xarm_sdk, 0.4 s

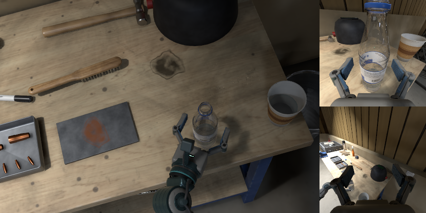R 399 -347 539, 95 31 -7, 32 -94 11, 96. L 569 -86 80, 50 -85 -15, -86 -50 1, 96. Camera 258 172 1066, 38 -18 -91, -60 -80 -10
right.set_servo_cartesian([399.0, -347.2, 539.2, 123.5, -82.6, 75.1])
right.set_gripper_position(850)
left.set_servo_cartesian([568.9, -86.2, 80.2, 177.7, -81.2, -57.5])
left.set_gripper_position(850)

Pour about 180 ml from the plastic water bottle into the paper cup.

right.set_servo_cartesian([399.0, -347.1, 539.4, 122.9, -82.6, 75.7])
left.set_servo_cartesian([560.6, -72.8, 81.7, 178.8, -81.2, -58.6])
